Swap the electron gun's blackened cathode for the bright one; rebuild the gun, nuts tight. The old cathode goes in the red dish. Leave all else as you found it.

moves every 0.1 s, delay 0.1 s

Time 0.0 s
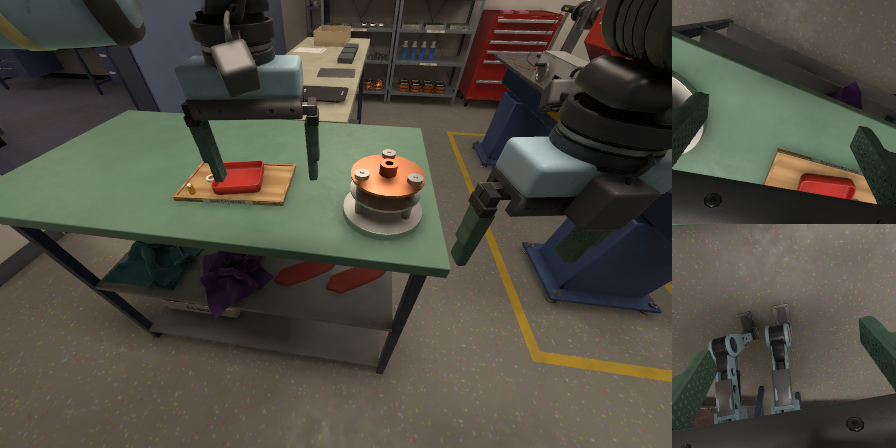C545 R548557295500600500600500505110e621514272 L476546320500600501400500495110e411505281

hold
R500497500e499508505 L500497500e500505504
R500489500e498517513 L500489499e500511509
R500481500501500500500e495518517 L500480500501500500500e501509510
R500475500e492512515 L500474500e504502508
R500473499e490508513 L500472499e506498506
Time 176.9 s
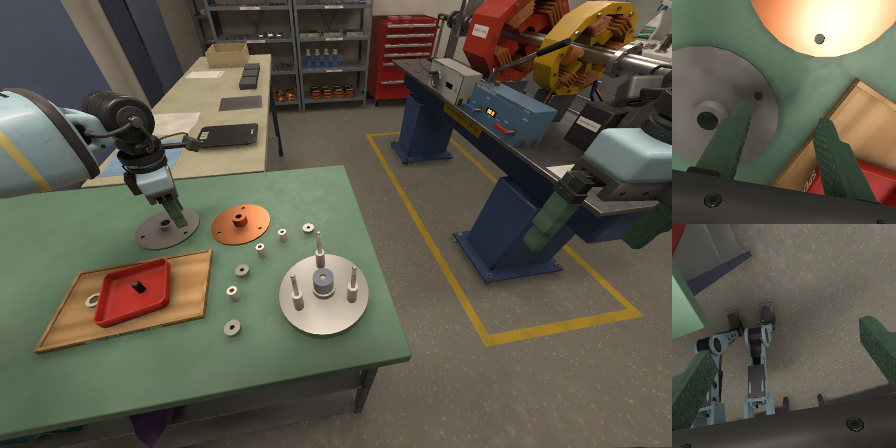C545 R572557301500600500600500505110e634532265 L410594351500600500555500417048e384538278

L458514520500501500500
L471514514500501500500
L486514507
L495509503
L499503501
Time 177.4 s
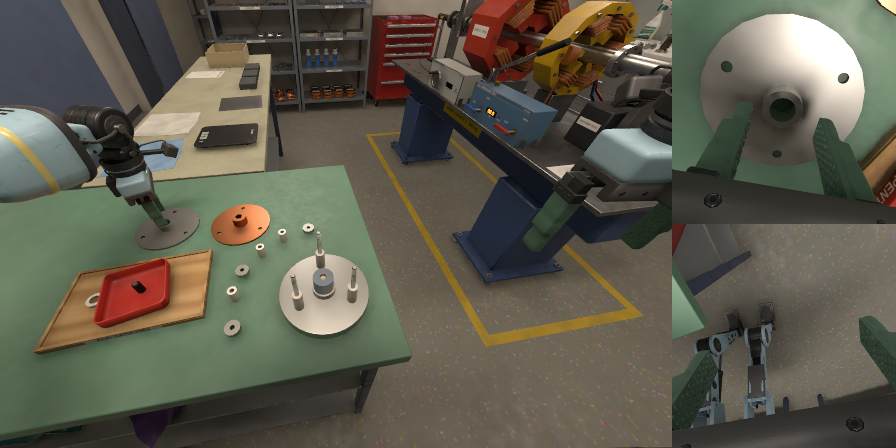C545 R572557301500600500600500505110e634532265 L393602358500600500554500416048e387542281

hold
hold
L501507500
L501513500
L501516500
L501514500
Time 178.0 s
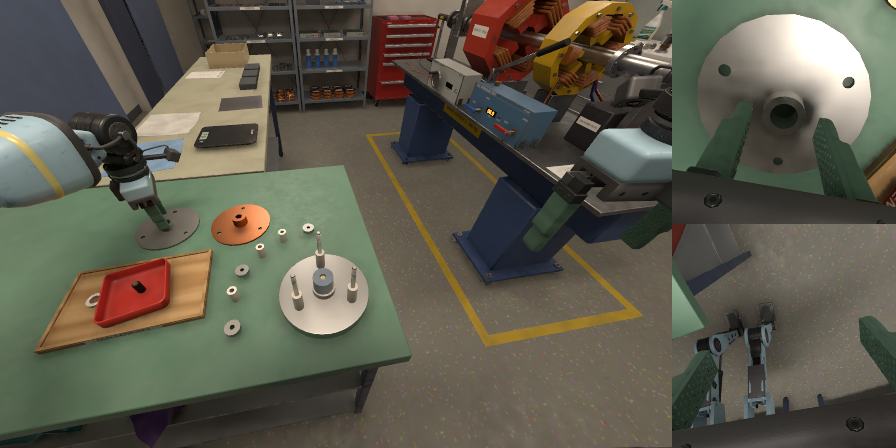C545 R572557301500600500600500505110e634532265 L393605358500600500554500416048e387544281

L501509500
hold
L500500500
L500500500501500500460
L500500500501500500460
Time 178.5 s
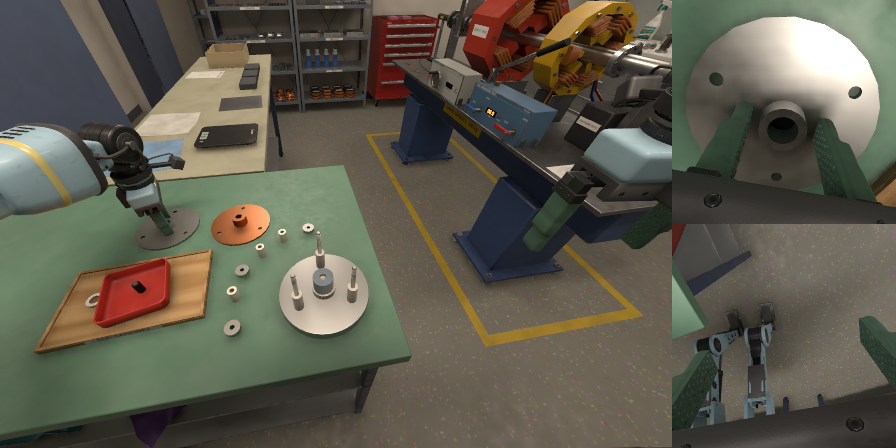C545 R572557301500600500600500505110e634532265 L394609358500600501554501416046e387546281

L499500500500500500460
L500500500499500500468
hold
L500500500500500500500
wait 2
L500492500
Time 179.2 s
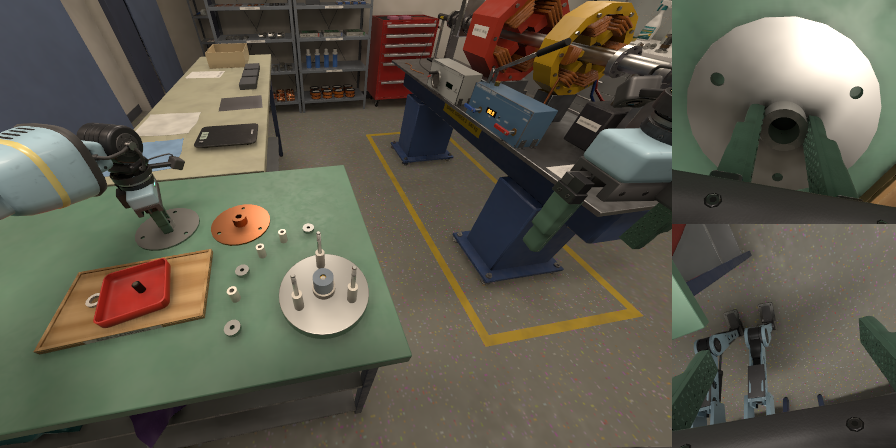C545 R572557301500600500600500505110e634532265 L394609358500600501554501416031e387546281

L501482499
L509468497
L520460492
L532464485
L541474480e494486495
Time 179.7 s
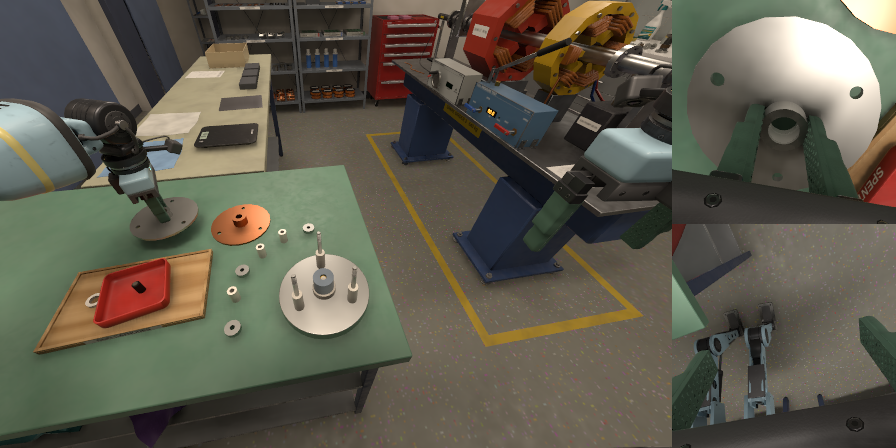C545 R572557301500600500600500505110e634531265 L399596355500600501554501416031e386541279

L546482479e497487496
L546482479e501488500
L547483478e503489501
L547481478
L547482478
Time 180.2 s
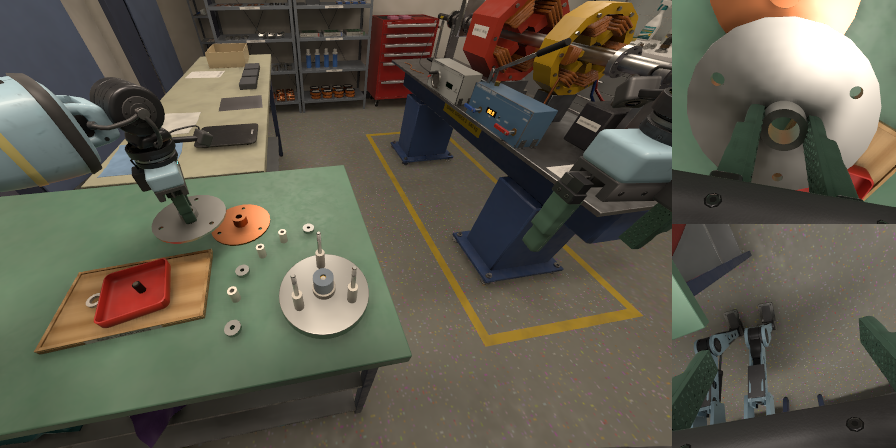C545 R572558301500600500600500505110e634532265 L424588345500600501554501416031e384535278

L546483479
L546482479
L546482479
L546485478e518489510
L547487478e521489511
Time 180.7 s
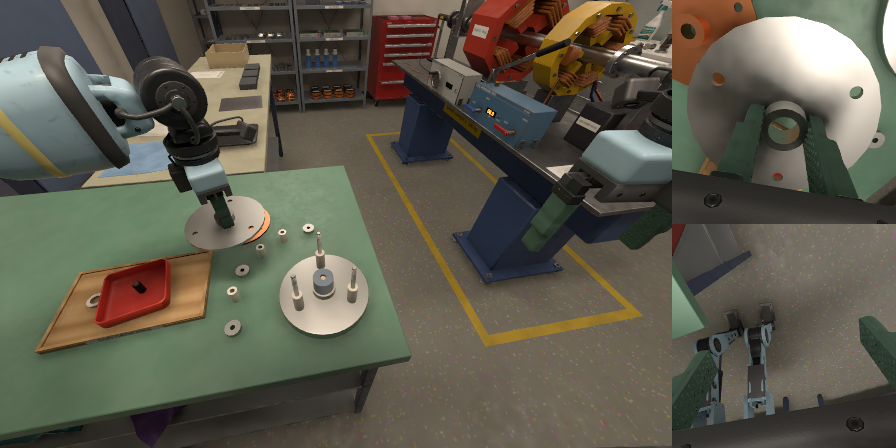C545 R572558301500600500600500505110e634532265 L449579334500600501554501416031e390530282

L547491478e524490512
L548494478e527491513
L547497478e529493512
L548498478e531494512
L546497478e532495511
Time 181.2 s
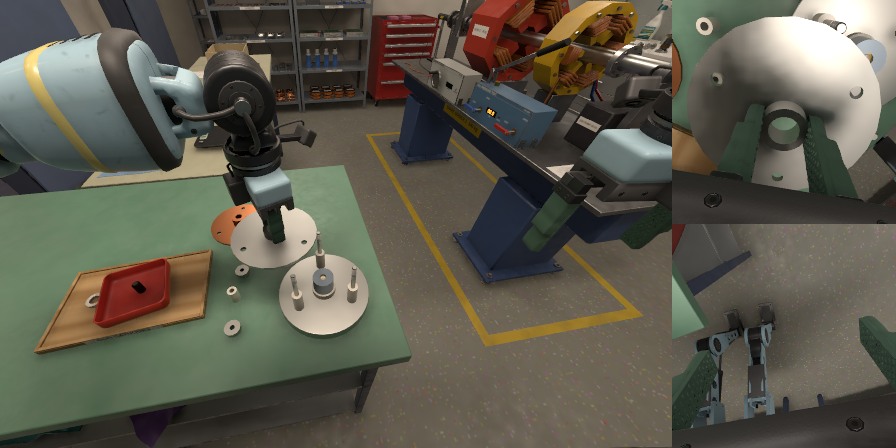C545 R572557301500600500600500505110e634532265 L475576322500600501554501416031e404525288

L543497479e534495510
L533498484e526497507
L521497490e517498504
L509498496e507498501
L502498499e502498500
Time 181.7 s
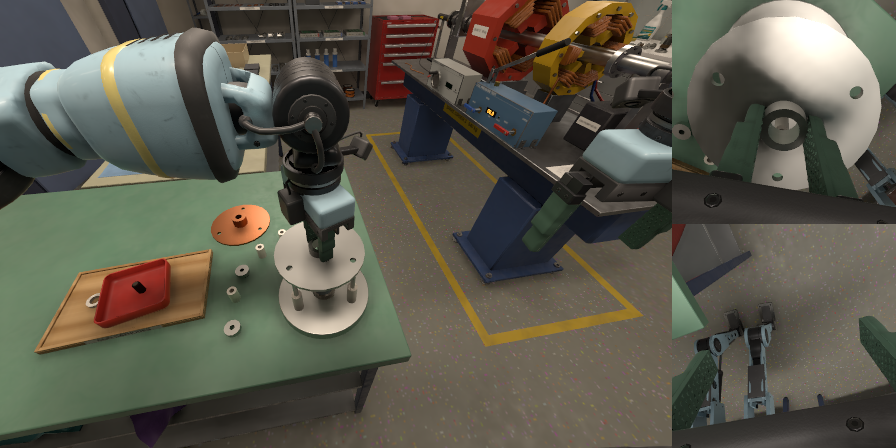C545 R572558301500600500600500505110e634532265 L493576314500600501554501416031e419523293

L500498500e501499500
Le501499500
hold
hold
L500500500
L500503500
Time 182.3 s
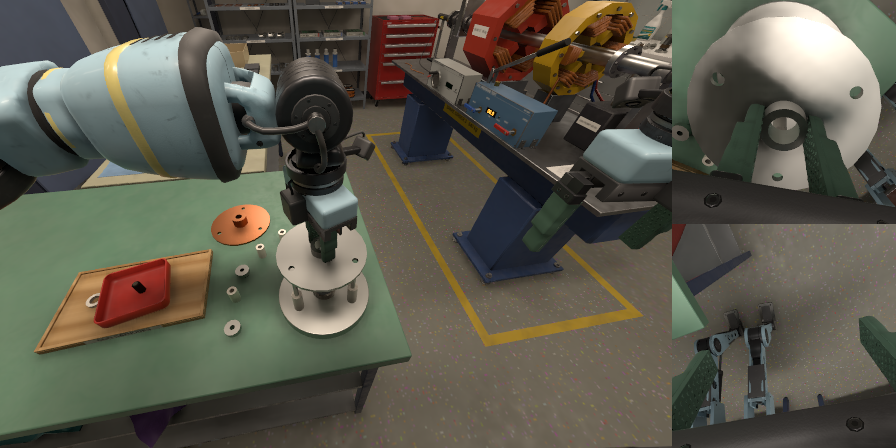C545 R572558301500600500600500505110e634532265 L493576314500600501554501416031e419523293

L499504499499500500500
L499504499
L500506500
L500506500
L500503500
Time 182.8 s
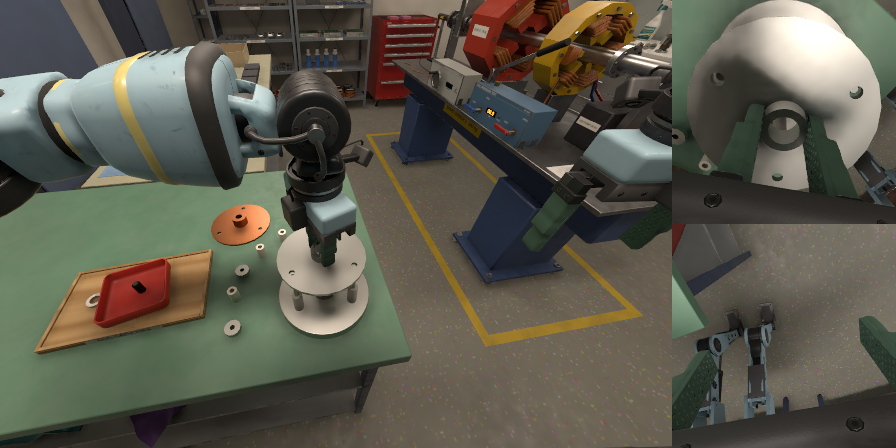C545 R572558301500600500600500505110e634532265 L493580315500600500554500416031e419525294

hold
hold
hold
L500504499
L500510499
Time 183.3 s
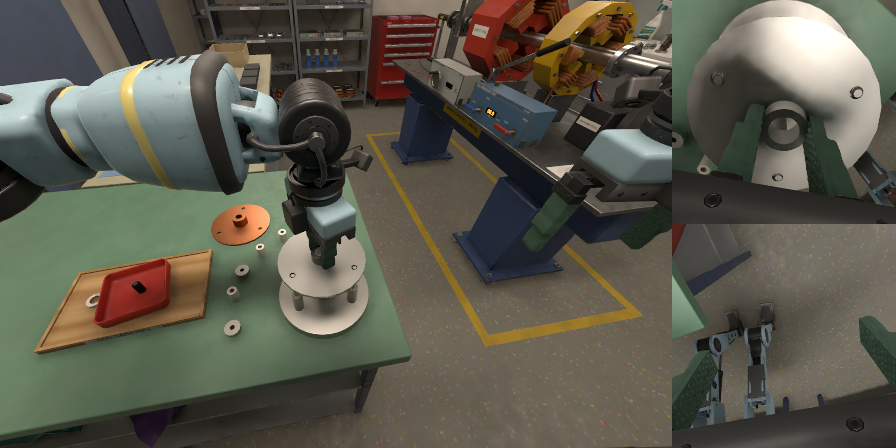C545 R572558301500600500600500505110e634532265 L493581315500600500554500416031e419526294

L500516499
L500518500
L500518500
L501516500e500506501
L501510499e502503501
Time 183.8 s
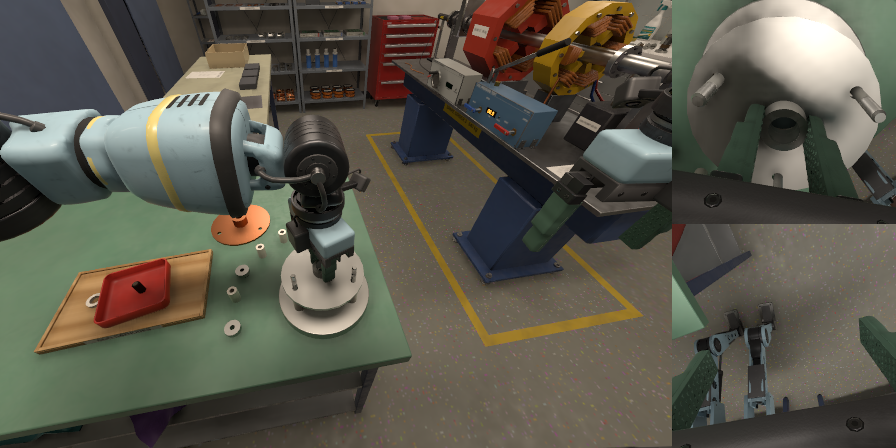C545 R572558301500600500600500505110e634532265 L493591315500600500554500416031e418530295

L500506499500500500517e499501500
hold
L499501500
hold
hold
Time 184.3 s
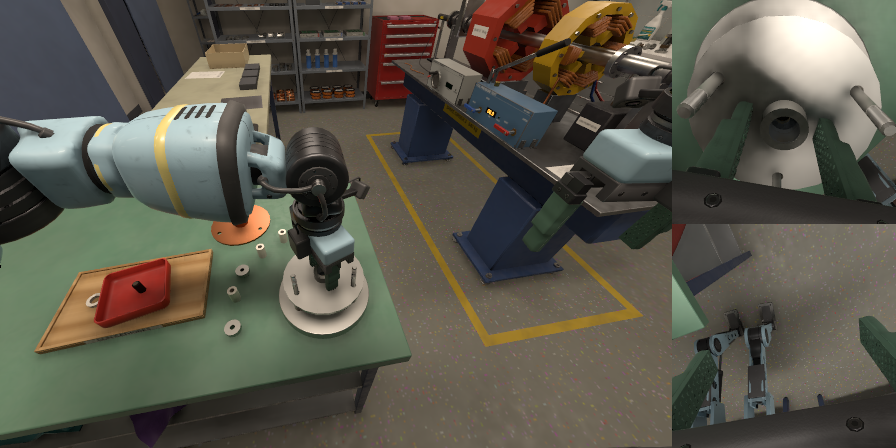C545 R572558301500600500600500505110e634532265 L493594315500600500554500416048e419531295

hold
L500491500
L500481500500499500500
L500468501
L498462502500498500500
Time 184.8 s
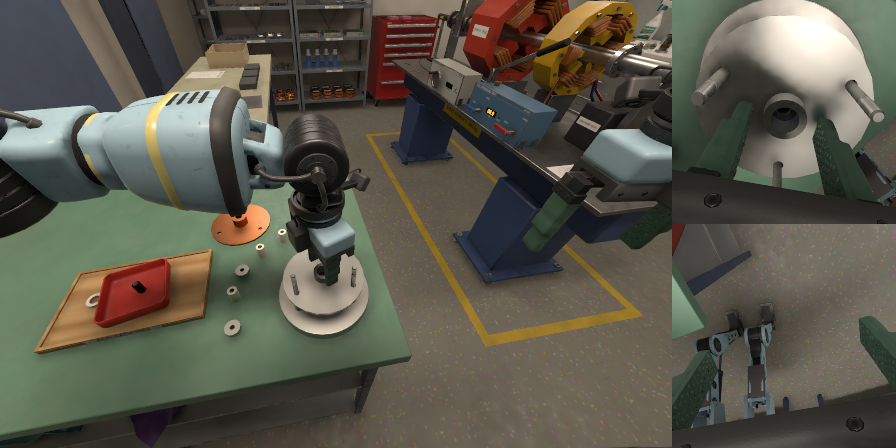C545 R572558301500600500600500505110e634532265 L493588314500600500555500416048e419530295

L488470508500498500500
L477485516500498500484
L465496524500498500500
L457500530500497500500
L454501532500497500500
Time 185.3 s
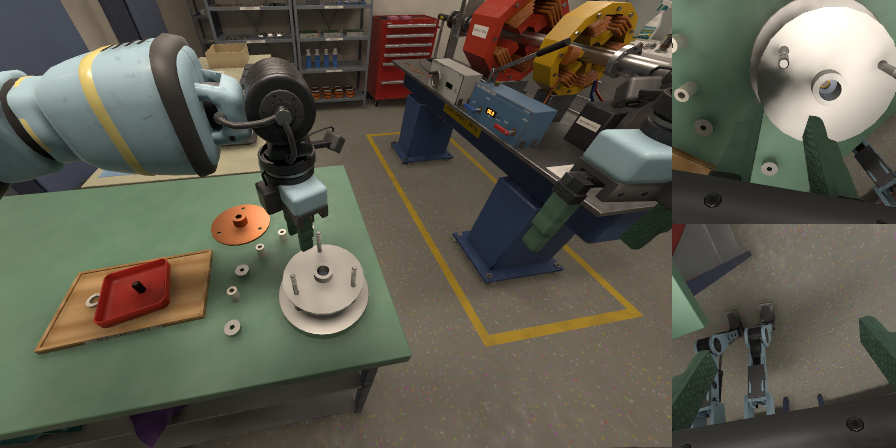C545 R572558301500600500600500505110e634532265 L479578324500600501558500419032e409526291

L455503531500497500500e478503492
L458512529
L462523526501498501500
L474538517500497501500
L488545509500497500500
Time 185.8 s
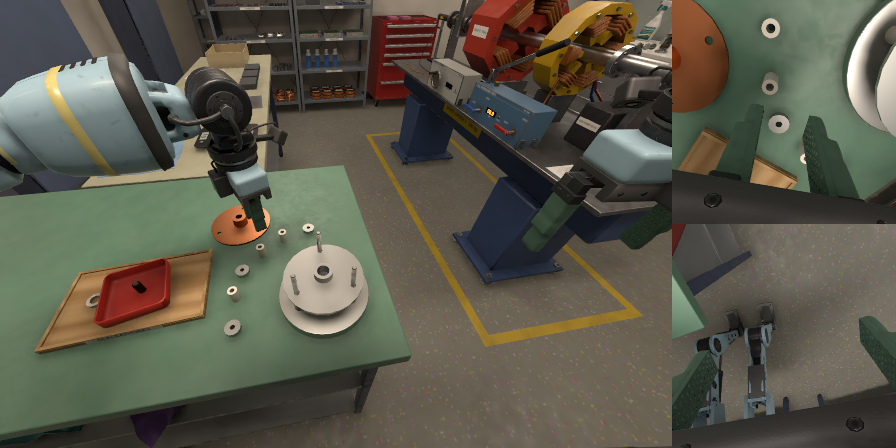C545 R572558301500600500600500505110e634532265 L458585337500600500562500421032e400529288

L496538503
L500525501501499500500
L501512500
hold
hold
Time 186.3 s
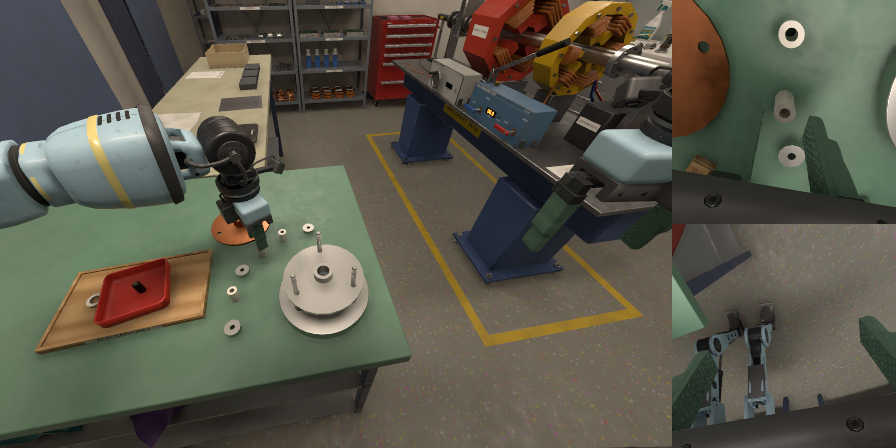C545 R572558301500600500600500505110e634532265 L457600339500600501563501423032e398538288

hold
L500507500
L500514499
L500518499
L500516500
L500510500
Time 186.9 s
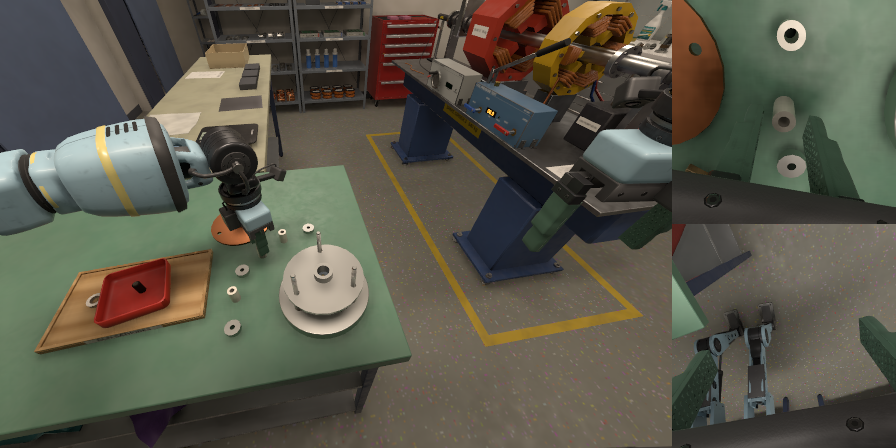C545 R572558301500600500600500505110e634532265 L457604338500600501563501423032e398540288

L500503500
hold
L500500500500499500468
hold
L500500500500500500500
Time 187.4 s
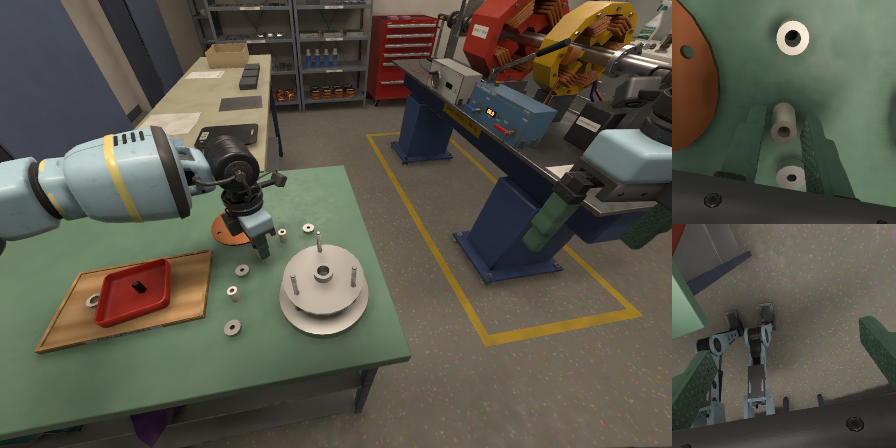C545 R572558301500600500600500505110e634532265 L457607338500600501564501423021e399542288

hold
hold
hold
L500492500
L500482500e499489499
L500468501e499481498
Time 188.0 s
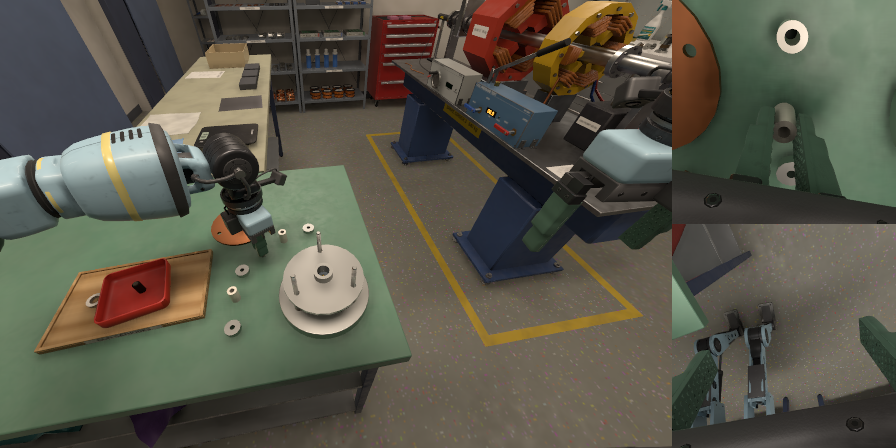C545 R572558301500600500600500505110e634532265 L457603338500600501564501423016e398540288

L500458500
L502450499
L505451497
L516456491
L527466484
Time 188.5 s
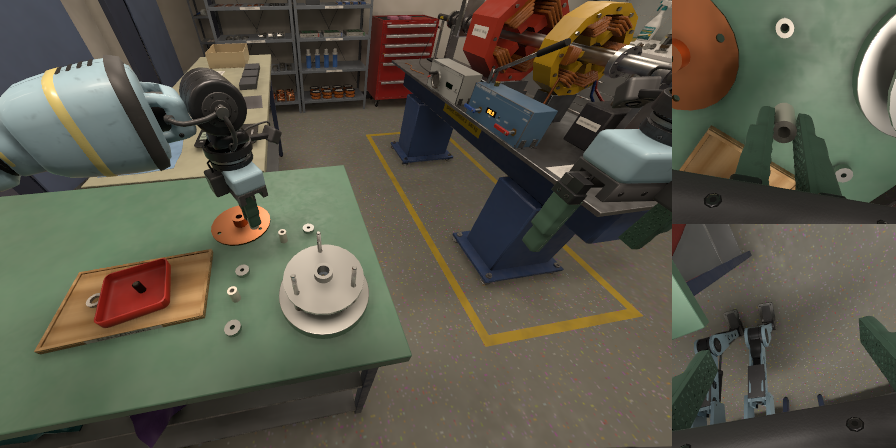C545 R572558301500600500600500505110e634532265 L458581337500600501564501423016e399530287

L536478478
L542488474e523488506
L544495473e525489507
L544496473
L544496473
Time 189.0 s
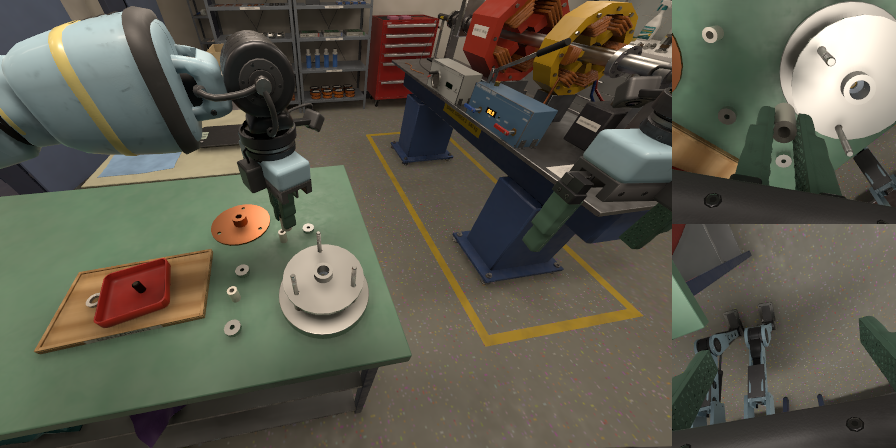C545 R572558301500600500600500505110e634532265 L480572325500600501564501423016e409523290

L544497473
L543496474
L540496476
L530497482
L519498488
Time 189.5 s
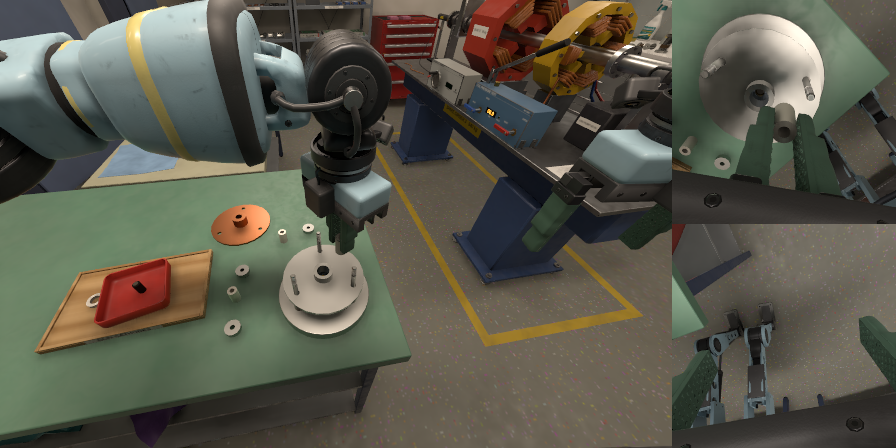C545 R572558301500600500600500505110e634532265 L502571312500600501564501423016e426519294

L509499494
hold
hold
L500504501
L500508500
L500511500
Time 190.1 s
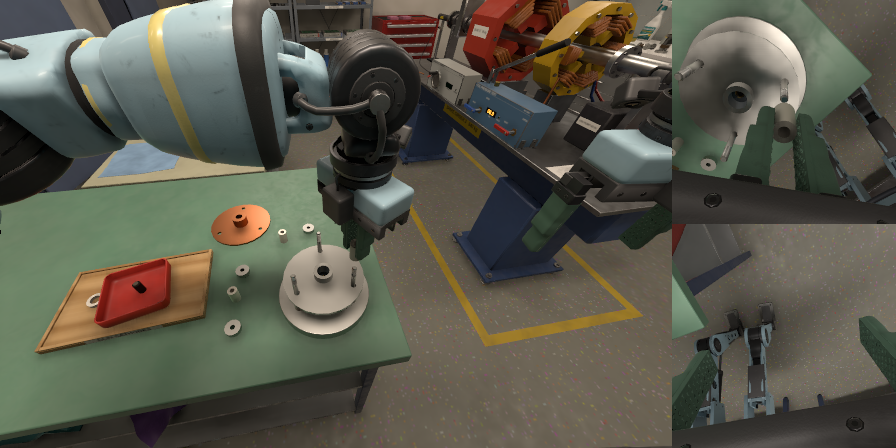C545 R572558301500600500600500505110e634532265 L506571310500600501564501423016e430519294

L500511500
L500511499
L500509499
L500509500
L500508501
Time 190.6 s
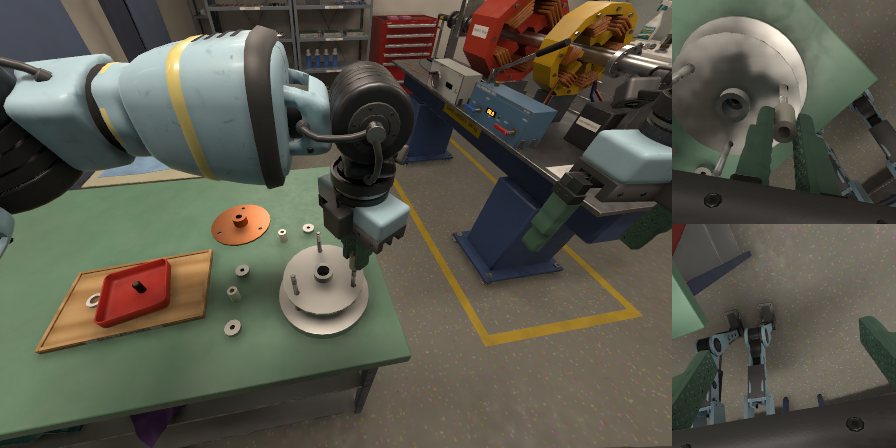C545 R572558301500600500600500505110e634532265 L506577310500600501564501423016e430522295

L500505500
hold
L500500500
hold
L500501500
L500508500
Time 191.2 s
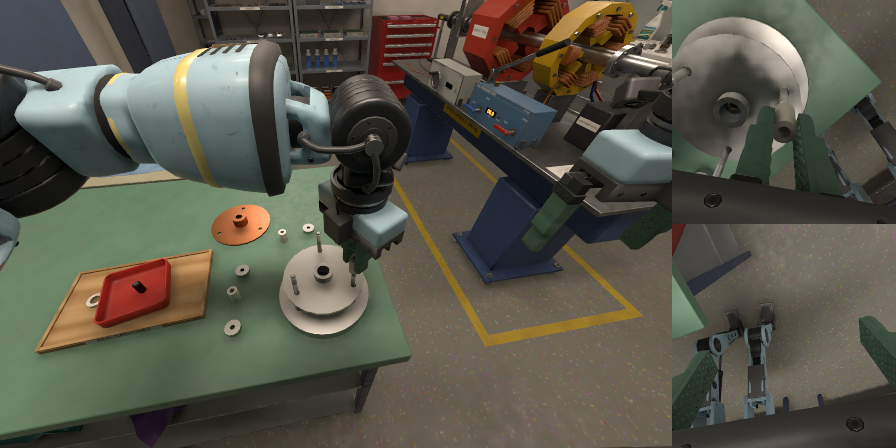C545 R572558301500600500600500505110e634532265 L506579310500600501564501423016e430523295

L500516500e500504501
L500523500
L500525500
L500519499
L501509500500500500516
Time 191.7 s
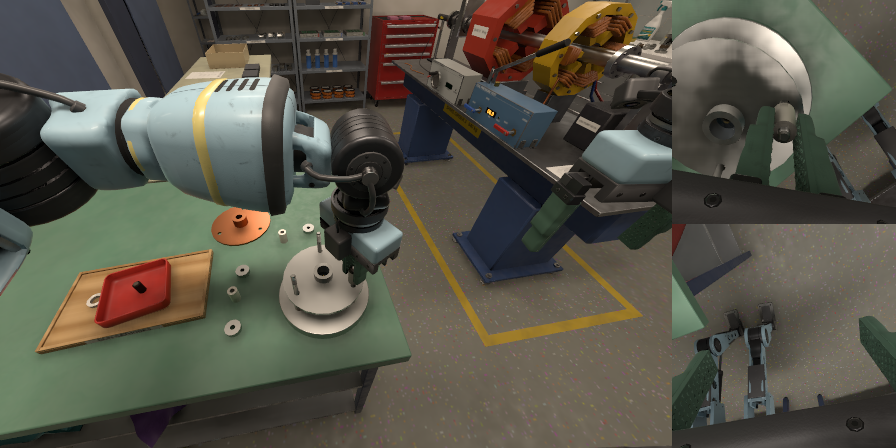C545 R572558301500600500600500505110e634532265 L506588310500600501564501423016e430527296

L500503500
hold
hold
hold
hold
L500492500
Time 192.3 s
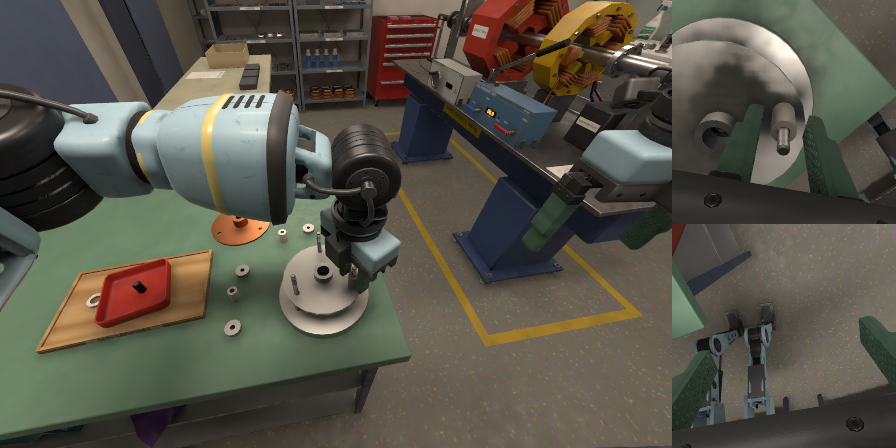C545 R572558301500600500600500505110e634532265 L506590310500600501564501423032e431528297

L500482500
L498473501
L493471501
L479480501
L464492502
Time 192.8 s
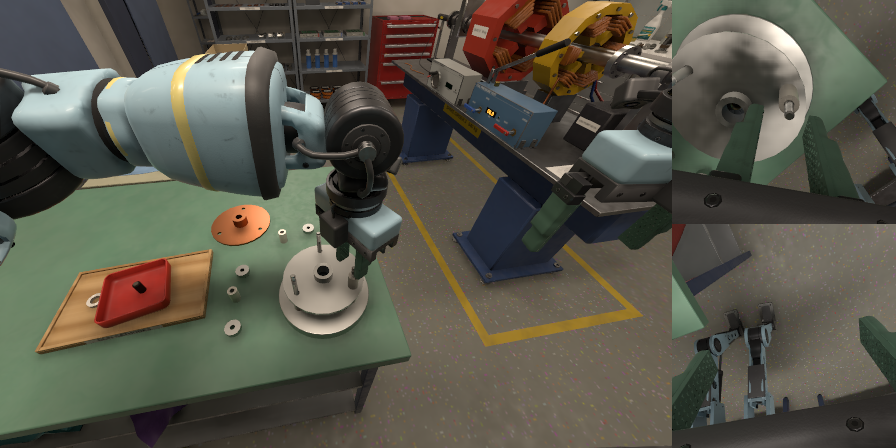C545 R572558301500600500600500505110e634532265 L504579310500600501564501423032e429523295

L452499503
L447500504
L446500503e451500483
L446500503
L447501503
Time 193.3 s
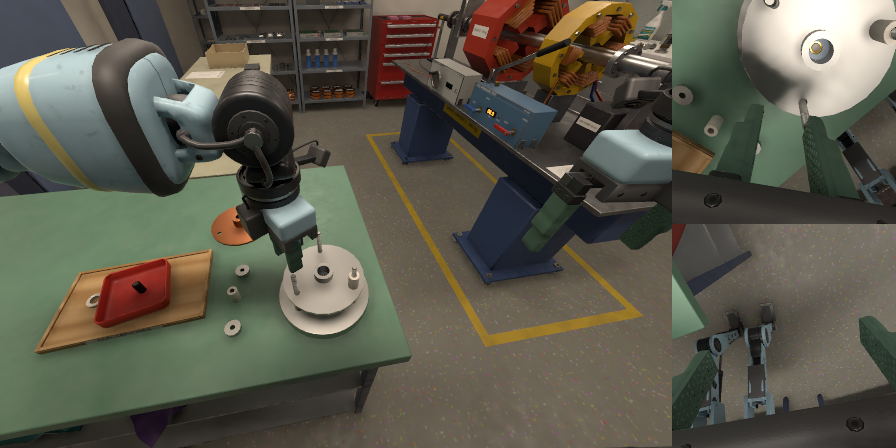C545 R572558301500600500600500505110e634532265 L477578311500600501564501423032e406523289

L447503503
L451513503
L458525503
L473538502
L487544501e491518496
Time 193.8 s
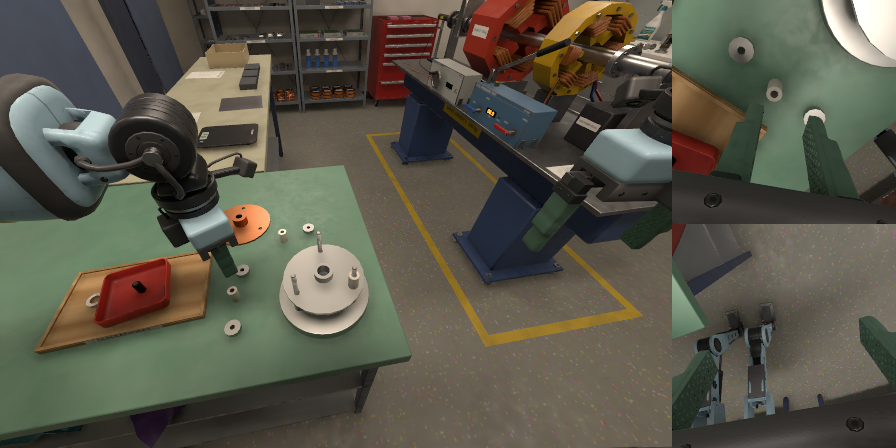C545 R572557301500600500600500505110e634532265 L452586312500600501564500423032e384529277

L497537500
L500524500
L500511500
hold
L500500500
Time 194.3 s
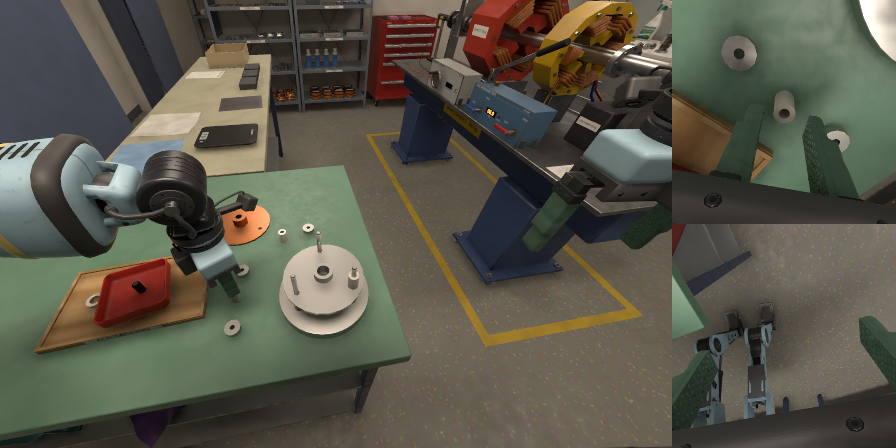C545 R572558301500600500600500505110e634532265 L450600312500600501564501423032e382536276

hold
L500501500
L500507500
L500514500
L501517500
L501516500
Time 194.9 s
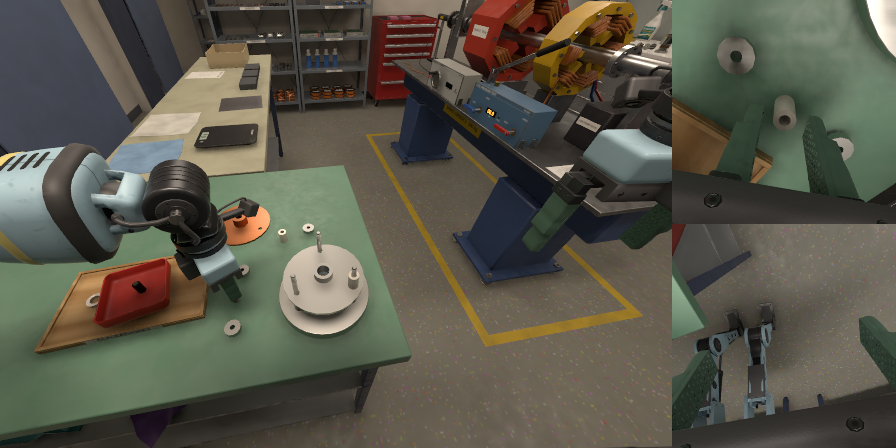C545 R572558301500600500600500505110e634532265 L450605312500600501564501423032e382539277

L500510500
hold
hold
L500500500500500500468
hold
hold
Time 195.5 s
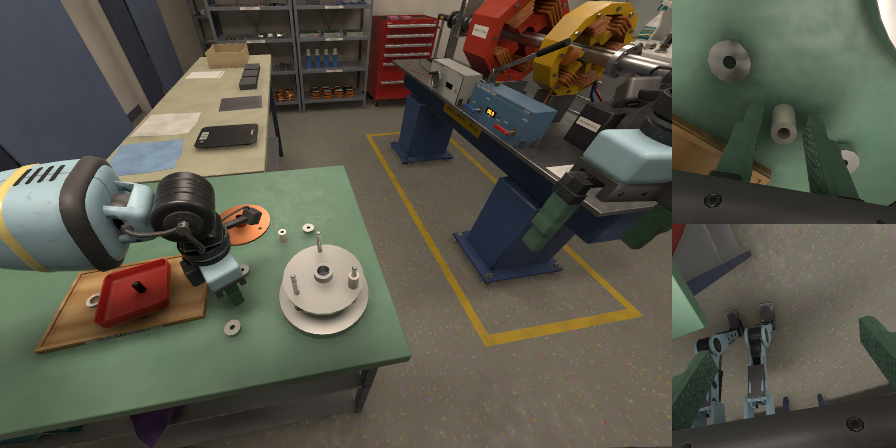C545 R572558301500600500600500505110e634532265 L450607312500600501564501423031e382540277

hold
hold
hold
L500492500
L500483500
L500469500
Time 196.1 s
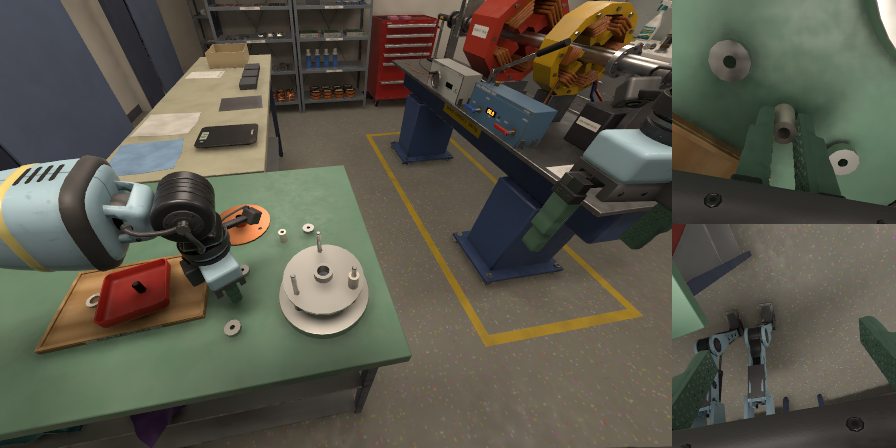C545 R572558301500600500600500505110e634532265 L450606312500600501564501423016e382540277

L500458500e498479496
L501452500e502473497
L505451499
L516455497
L528463494
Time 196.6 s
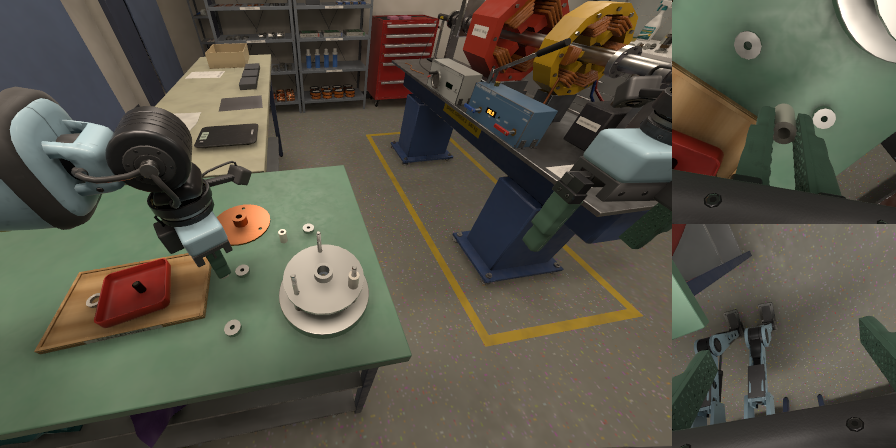C545 R572557301500600500600500505110e634532265 L451584312500600501564501423016e383529275

L540475492
L546486491
L548492490
L545493491e536489516
L534495493e528489510
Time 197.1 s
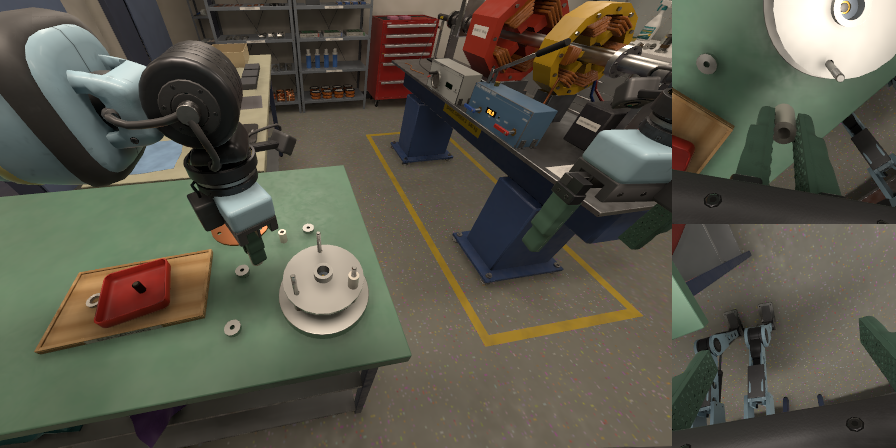C545 R572558301500600500600500505110e634532265 L472572308500600501564501423016e398521285

L521498495
L510499498
hold
L500500500
hold
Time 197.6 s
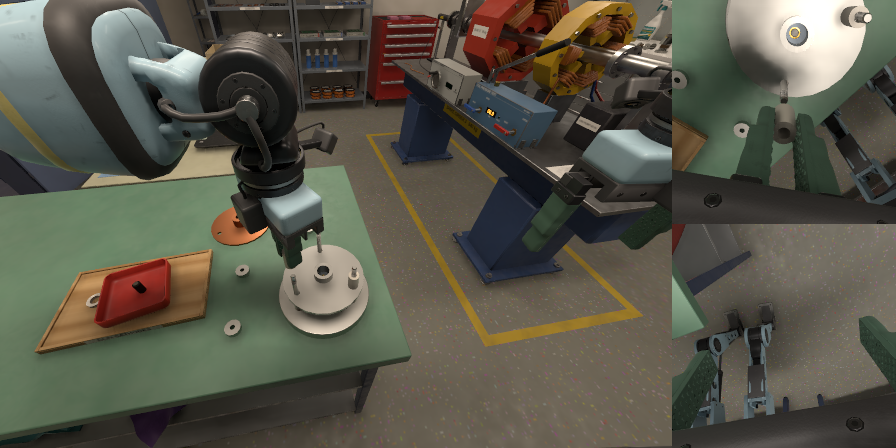C545 R572558301500600500600500505110e634532265 L482570306500600501564501423016e407518288

L500501500
L500504500
L499508500
L499510500
L500510499
L500510499
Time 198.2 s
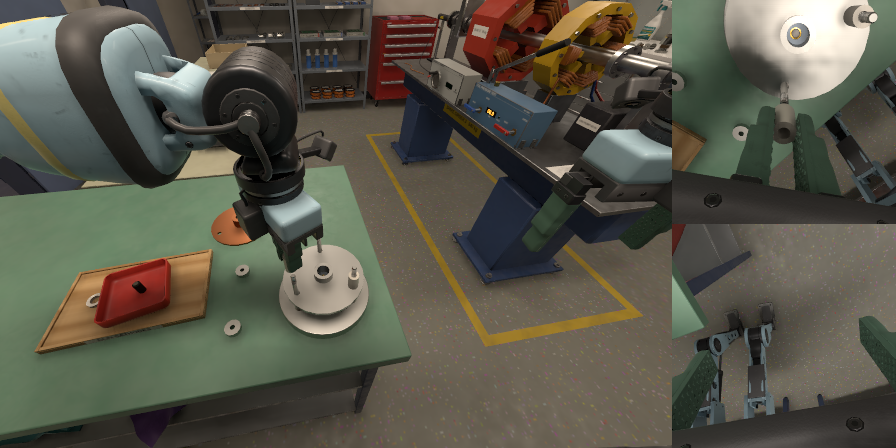C545 R572558301500600500600500505110e634532265 L482573306500600501564501423016e407519288

L500510500
L500509501
L500508500
L500505500
hold
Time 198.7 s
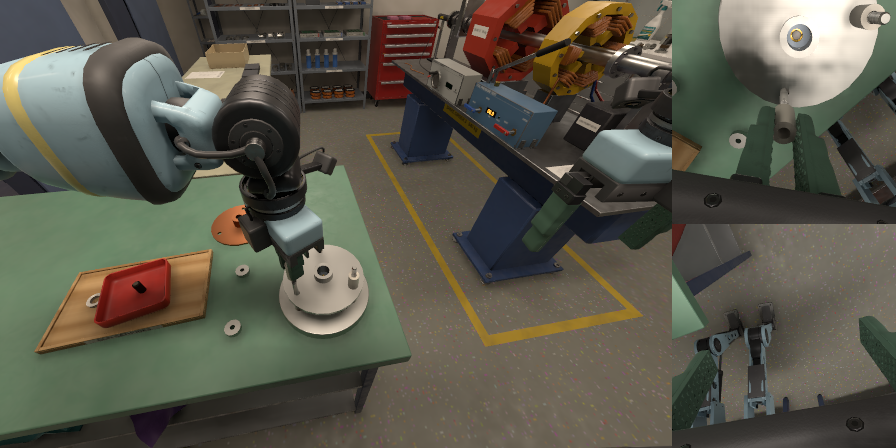C545 R572558301500600500600500505110e634532265 L482579306500600501564501423016e407522289

hold
L500508500
L500516500
L500523499
L500525500
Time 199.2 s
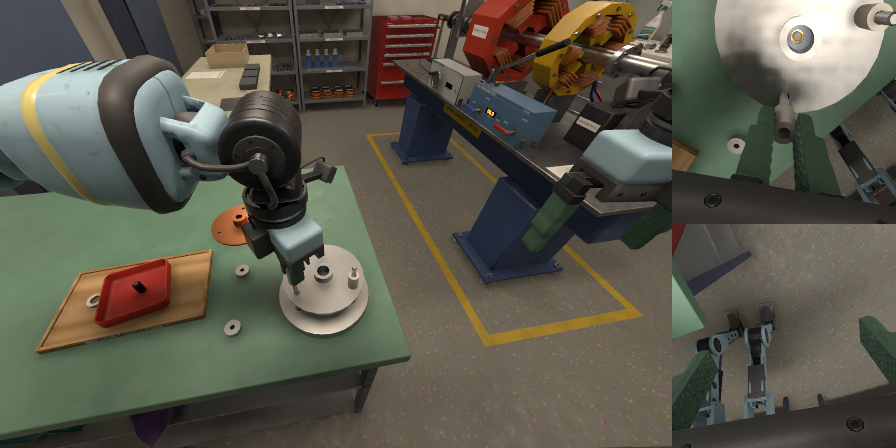C545 R572558301500600500600500505110e634532265 L482582306500600501564501423016e407524290

L500519500
L500509500500500500516
L500504500
hold
hold
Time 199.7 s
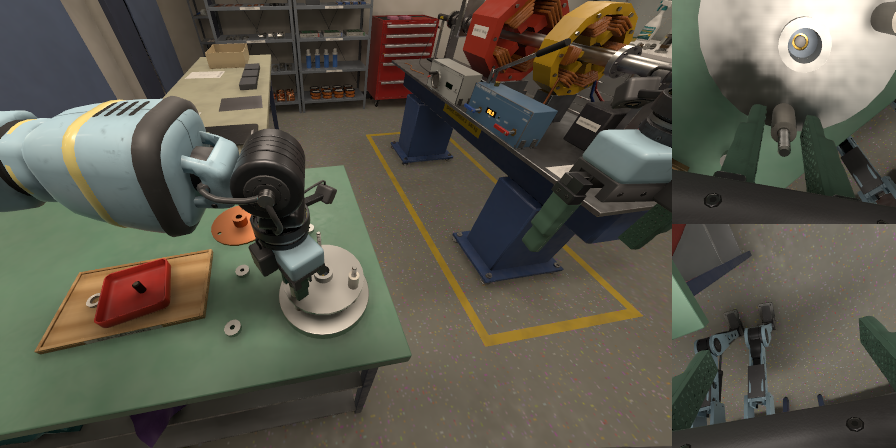C545 R572558301500600500600500505110e634532265 L482590306500600501564501423032e407528291

hold
hold
L500491500
L500481500
L499473503
L498471507e499484495
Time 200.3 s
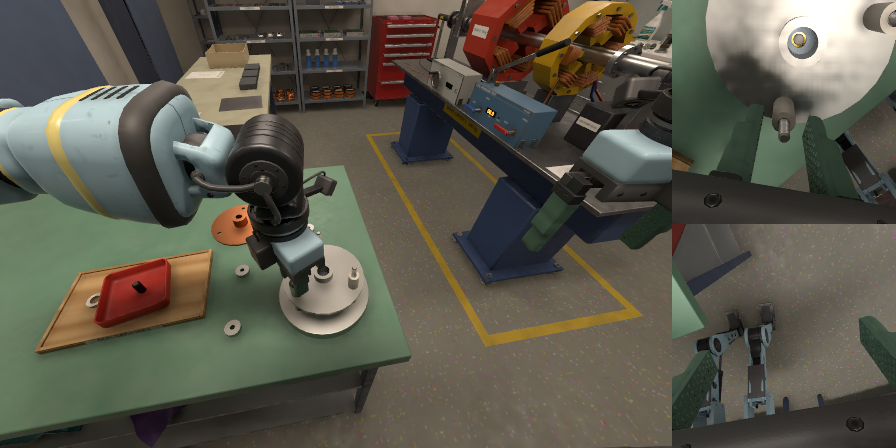C545 R572558301500600500600500505110e634532265 L482585306500600501564501423032e407526290

L493480522e497489496
L488492537
L485499547
L483502551
L483501553
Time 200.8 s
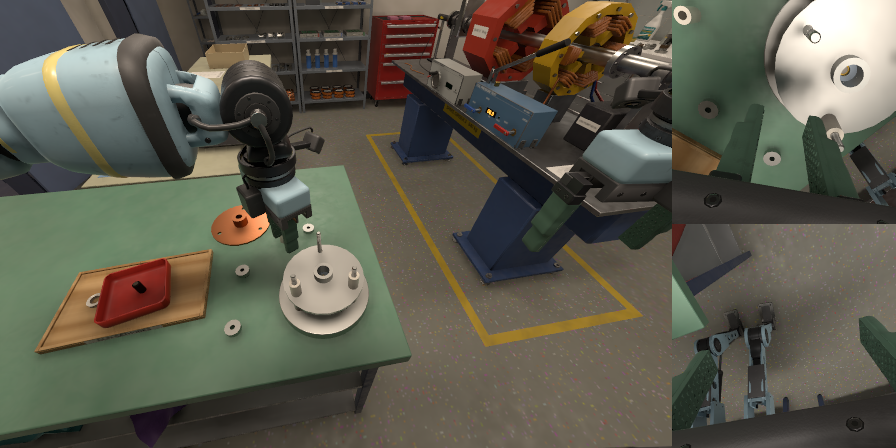C545 R572558301500600500600500505110e634532265 L476578323500600500564500423032e407524289

L483503552
L484513549
L486524544
L492537529
L496545514
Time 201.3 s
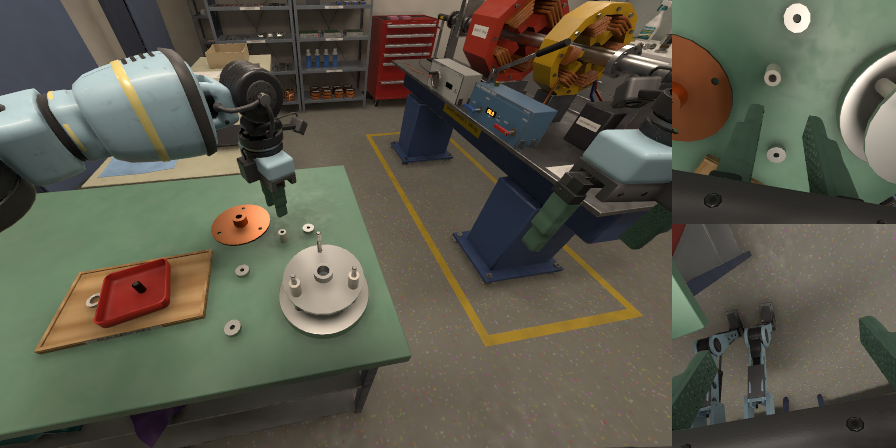C545 R572558301500600500600500505110e634532265 L467585348500600500564500423032e412530293

L499539505
L500526501e499509500
L501512500
L501504499
hold
